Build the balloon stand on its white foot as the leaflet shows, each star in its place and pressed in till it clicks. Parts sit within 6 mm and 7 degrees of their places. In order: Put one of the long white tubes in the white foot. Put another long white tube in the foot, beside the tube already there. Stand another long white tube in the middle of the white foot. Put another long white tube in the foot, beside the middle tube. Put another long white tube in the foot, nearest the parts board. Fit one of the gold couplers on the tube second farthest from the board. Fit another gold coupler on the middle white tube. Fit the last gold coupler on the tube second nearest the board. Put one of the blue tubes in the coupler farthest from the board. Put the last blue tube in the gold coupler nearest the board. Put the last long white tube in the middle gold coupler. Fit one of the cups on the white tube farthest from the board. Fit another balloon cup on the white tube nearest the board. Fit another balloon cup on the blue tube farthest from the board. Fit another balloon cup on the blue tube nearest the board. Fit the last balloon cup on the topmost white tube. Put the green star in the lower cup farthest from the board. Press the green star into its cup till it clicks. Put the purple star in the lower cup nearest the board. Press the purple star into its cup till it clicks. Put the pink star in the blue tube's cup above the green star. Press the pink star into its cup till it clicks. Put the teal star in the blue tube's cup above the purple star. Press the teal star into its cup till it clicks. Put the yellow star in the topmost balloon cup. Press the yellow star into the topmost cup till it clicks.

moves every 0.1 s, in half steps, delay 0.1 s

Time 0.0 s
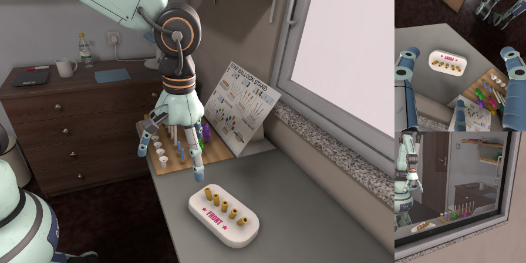C534 R490586356501600500450500587142t500418647i571541647m429541647e410490354

hold
B503500505
B509498518
B517497534
B526496549
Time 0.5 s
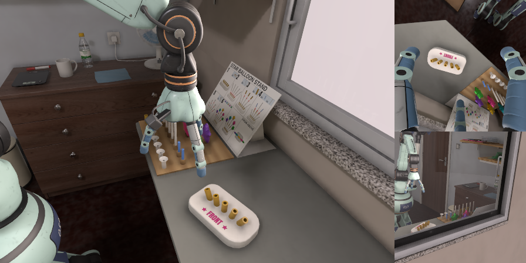C534 R492586360501600500447500585142t500418647i571541647m429541647e411490355

B532496560
B535496566
B534496566
B532496563
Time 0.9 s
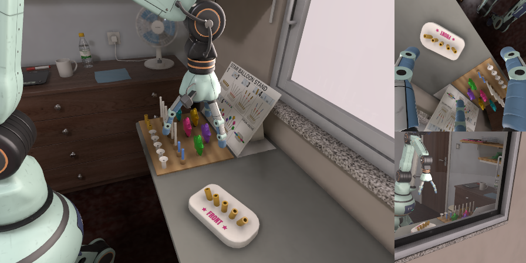C534 R502586384501600500433500574142t500418647i571541647m429541647e422490364

B528496554
B520497539
B512498524
hold
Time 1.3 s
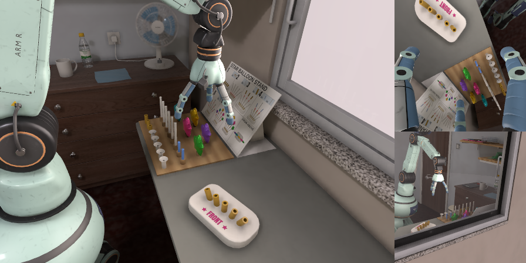C534 R506587406500600500422500563142t500418647i571541647m429541647e431490375

hold
hold
hold
hold
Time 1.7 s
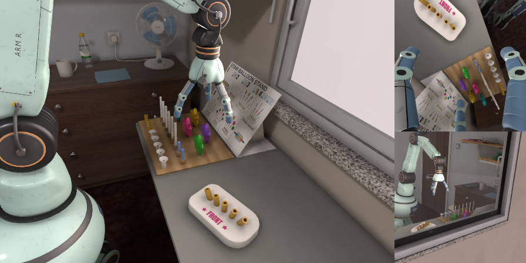C534 R506586405501600500422500563142t500418647i571541647m429541647e431490375

hold
hold
R495496507500504500500t500509500i492495500m508495500
R491498519500508500500t500512500i490494500m510494500
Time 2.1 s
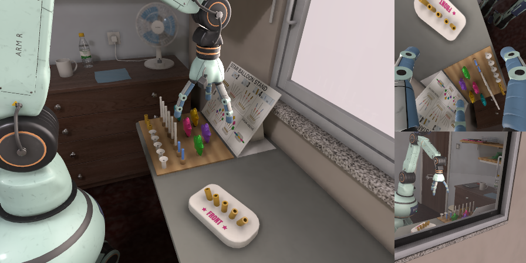C534 R506586405501600500423500563142t500419647i570541647m430541647e431490375

R485514532500514500500t500511500i491495500m509495500
R480532542500520500500t500508499i491495499m509495499
R475544549500528500500t500506500i491495500m509495500
R474546553500532500500t500505500i491495500m509495500
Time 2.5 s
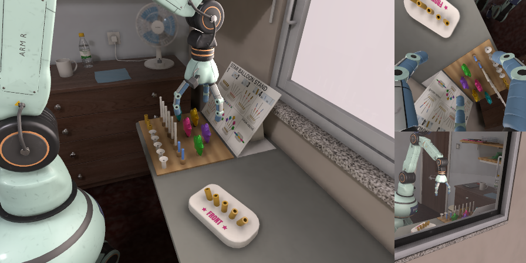C534 R502591413501600500431500573116t500433647i557533647m443533647e432490376

R474544553500534500500t500506500i490494500m510494500
R474542553502536500500t500507500i490494500m510494500
R475538551502536500500t500508500i490494500m510494500
R475534551500536500500t500508500i490494500m510494500
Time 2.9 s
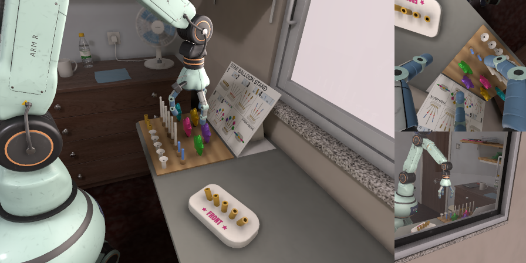C534 R496600425500600500453500588093t500441647i545526647m455526647e435492381

R475528551500536500500t500508500i490494500m510494500
R474526553502536500500t500508500i489494500m511494500
R474524555502536500500t500508500i489494500m511494500
R472522559500536500500t500511500i489494500m511494500
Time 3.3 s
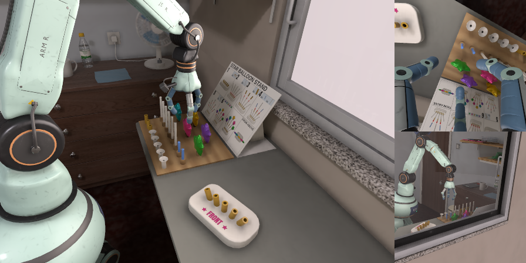C534 R490607436500600500478500598068t500451647i533519647m467519647e437495387

R469520562500536500500t500512500i489494500m511494500
R469518564502534500500t500512500i490494500m510494500
R469520562502530500500t500512500i495497500m505497500
R474522555502524500500t500513500i496498500m504498500
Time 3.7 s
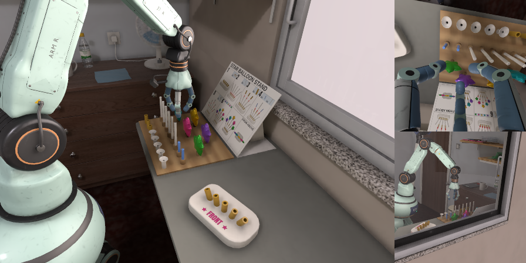C534 R484611450500600499505501600039t500466647i521512647m479512647e438498394

R483528536502518500500i498499499m502499499
R491530519502512500500t500506497i489494495m511494495
R497518506t500504500i499499500m501499500
R500506502t500506498i493496497m507496497
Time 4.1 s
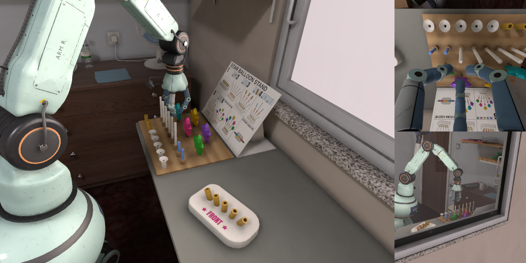C534 R480617457500600500517500599021t500477645i514508645m486508645e440501400

R500500500500500500500t500512495i488493493m512493493
R500500500t500500501i504502502m496502502
hold
R500504500i510506505m490506505
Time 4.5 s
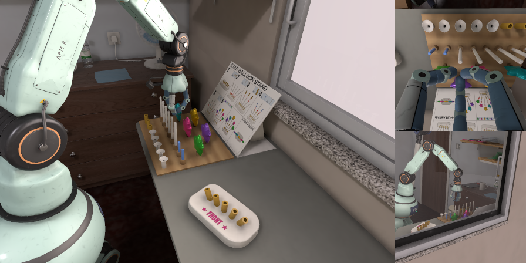C534 R480617457500600500517500599012t500483645i511506644m489506644e440502400

R500520500
R500540500i501501500m499501500
R500560502
R498574502
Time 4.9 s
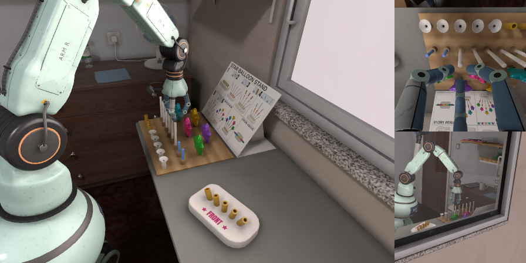C534 R480623457500600500517500599025t500480647i518510647m482510647e441503402

R498578500502500500500
R500572500
R500560500
R500544500
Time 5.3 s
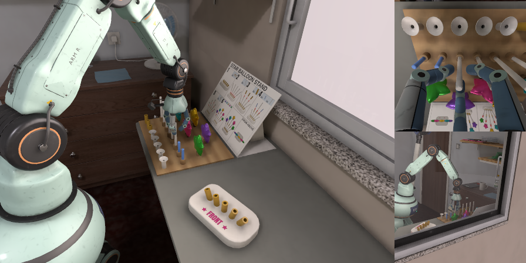C534 R480641457500600500517500599025t500480647i517510647m482510647e448512411

R500524500
R500508500
hold
Rt500505500i496497500m504497500
hold
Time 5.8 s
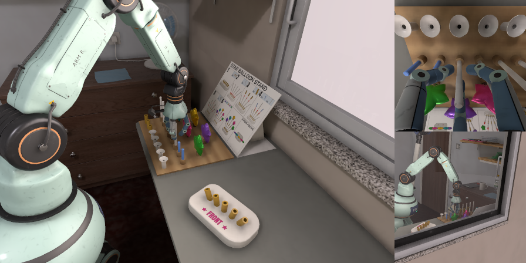C534 R480644457500600501517499599025t500480647i517510647m482510647e449514412

Rt500505500i496497500m504497500
Rt500505500i495497500m505497500
Rt500505500i495498500m505498500
Rt500505500i495498500m505498500
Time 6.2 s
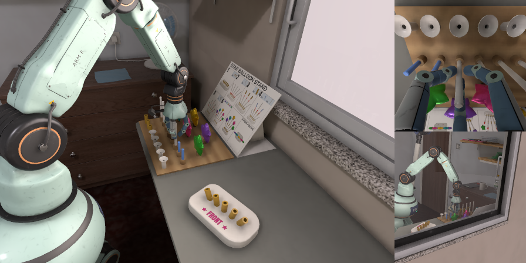C534 R480644457500600501517499599011t500487647i512507647m488507647e449514412

Rt500505500i495497500m505497500
Rt500502499i497498498m503498498
Rt500505496i493496495m507496495
Rt500508494i489493492m511494492
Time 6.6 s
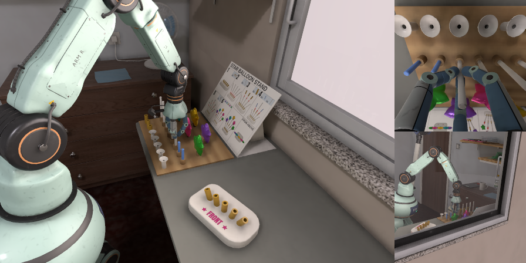C534 R480644457500600501517499599007t500489647i510506647m490506647e449514412

Rt500509495m511494493
hold
hold
R500482500
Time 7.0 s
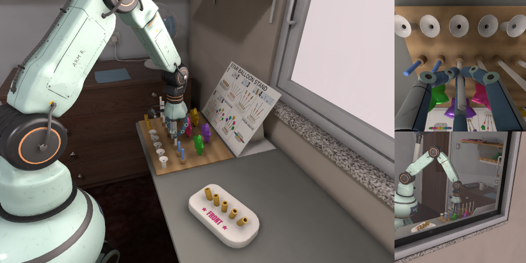C534 R480644457500600501517499599005t500490646i509505646m491505646e449514412

R500464500
R500452498500498500500
R503448494
R516446484502498498500
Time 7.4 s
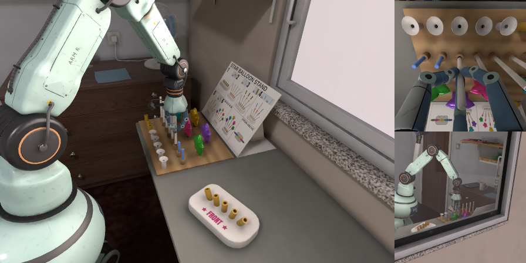C534 R480636457500600501516499599005t500490646i509505646m491505646e446510409

R531452470
R546458448500498502500
R558468433497498504500
R565478424495498505500
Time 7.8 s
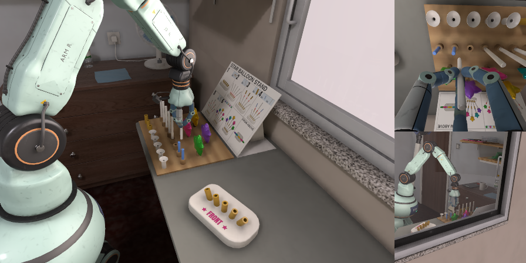C534 R488626448500600502515498599005t500490646i509505646m491505646e445504401

R566486422495496509500
R566490418496494512500
R564492416498492512500
R563494414500492512500
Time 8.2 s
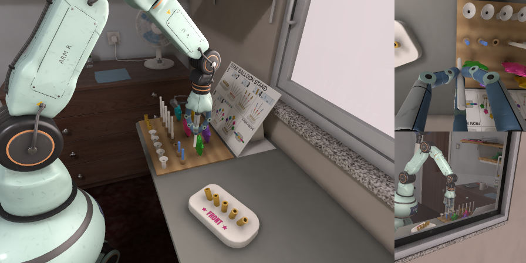C534 R504622429491600499510501599005t500490646i509505646m491505646e453504393

R561496414502490514500
R561496412504490515500
R559498411508490513500
R555498409510488512500
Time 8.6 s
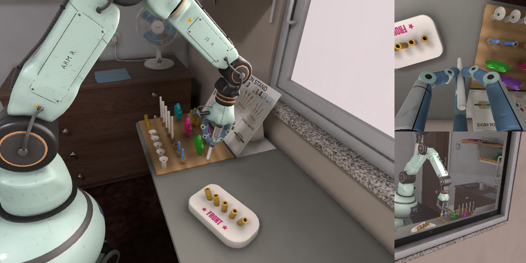C534 R515621412482598502504499600005t500490646i509505646m491505646e460507388

R554496407512488512500
R553496409515488510500
R554498407517488506500
R550498406520490505500
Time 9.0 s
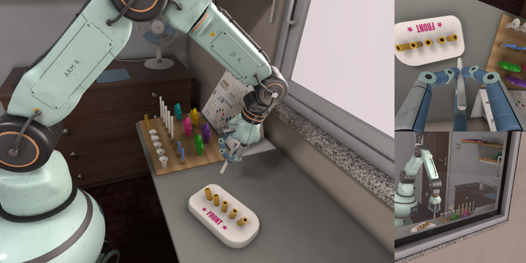C534 R527621392473596510495488599005t500490646i509505646m491505646e471512378

R546498403520490503500
R544498403518490501500
R542500403518492499500
R538502406517496496500
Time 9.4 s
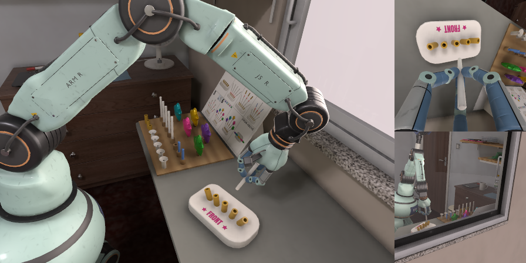C534 R537620371470593522488474596005t500490646i509505646m491505646e479518365

R531506411513498494500
R523512426511498495500
R514518447508498499500
R504526472506498501500
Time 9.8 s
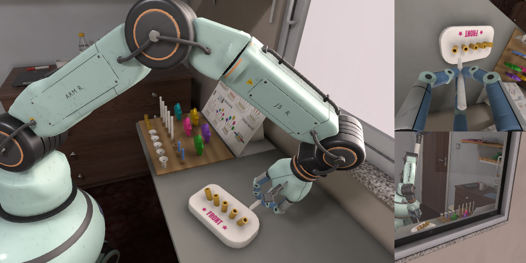C534 R543622354472591531485464592005t500490646i509505646m491505646e485525353

R497528492504498503500
R496518499
hold
hold
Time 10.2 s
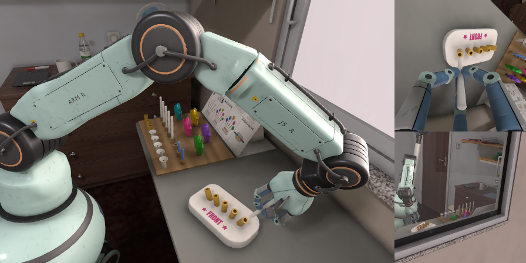C534 R543626351471590533485462591005t500490646i509505646m491505646e487529350

R496510501
R492520503502500502500
R491524505504500503500
R493520505
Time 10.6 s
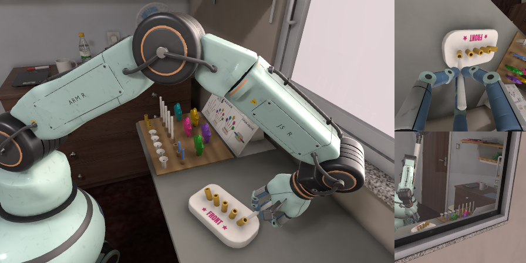C534 R542629352470589533485461591005t500490646i509505646m491505646e488529350

R495516505
R497510504i489494494m509494495
R498508502
R498508502
